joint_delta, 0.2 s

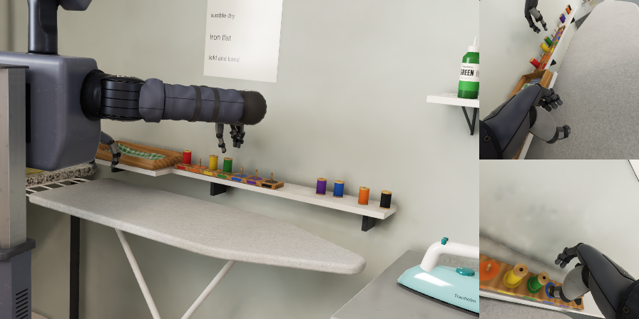R joints 86 49 -89 101 -142 79 -101, 644 -274 1080, 19 -11 -98, 90 -37 22, 44, tips 15 17 125, 23 76 126, 6 77 126, -10 40 66, -21 39 60. L joints 53 52 -61 109 77 -54 -12, 508 134 982, 5 -7 -100, -49 87 -9, 45, tips 15 -17 124, 21 -77 125, 4 -76 126, -13 -78 122, -28 -79 109. Torso joints 767. Base. Camera -1102 -988 1403, 92 35 -19, 37 -93 7

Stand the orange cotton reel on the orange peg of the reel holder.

R499506500503497499501499t500500500i500500500m500499500r500500500l501500500 L500500500500500500500501t500500500i500500500m500500500r500500500l500500500 B500500500
